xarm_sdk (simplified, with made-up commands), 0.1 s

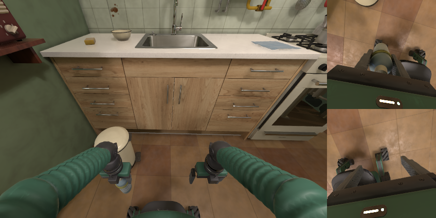R 313 -191 496, 0 0 -100, 0 -100 0, 110. L 314 190 495, 0 0 -100, 0 -100 0, 52. Base. Head 0 41. Camera 116 -2 1119, 75 0 -66, 0 -100 0
right.set_servo_cartesian([312.7, -191.4, 496.0, -179.9, 0.2, 0.0])
right.set_gripper_position(850)
left.set_servo_cartesian([313.5, 190.1, 494.6, 180.0, -0.1, 0.0])
left.set_gripper_position(402)
base.move(0.0, 0.0, 0.0)
head.move(-0.1, 41.2)

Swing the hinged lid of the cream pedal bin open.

right.set_servo_cartesian([312.6, -191.5, 496.0, -179.9, 0.0, 0.0])
left.set_servo_cartesian([313.4, 190.3, 495.2, 180.0, 0.0, 0.0])
left.set_gripper_position(373)
base.move(36.4, -11.9, 6.5)
head.move(0.0, 41.2)
